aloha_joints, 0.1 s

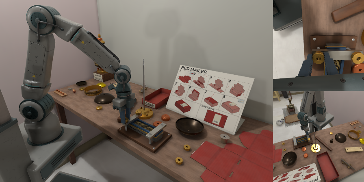R joints 73 13 2 122 -1 45 -143, 186 -379 82, 0 0 -100, 95 -31 0, 26. Torso joints 375. Base. Camera -451 -653 528, 87 29 -40, 31 -95 -3
[1.276, 0.233, 0.029, 2.124, -0.012, 0.781, -2.494, 0.24, 0.375, 0.000, 0.000, 0.000]

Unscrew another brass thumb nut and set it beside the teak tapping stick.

[1.328, 0.238, 0.093, 2.119, -0.037, 0.790, -2.877, 0.00, 0.375, 0.000, 0.000, 0.000]
